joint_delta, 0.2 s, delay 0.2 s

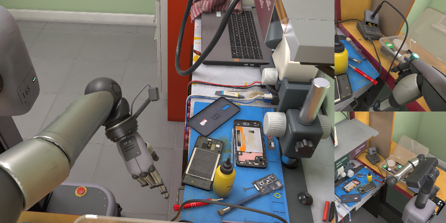R joints 107 52 66 136 55 102 -17, 438 -156 97, 40 13 -91, 31 -95 0, 57, tips 13 -8 104, 14 86 105, 5 37 67, -8 34 55. Torso joints 664. Camera 487 -531 654, -6 71 -70, 100 9 0

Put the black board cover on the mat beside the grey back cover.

R503494494503487497482492t501507498i499491496m500500495r500500500
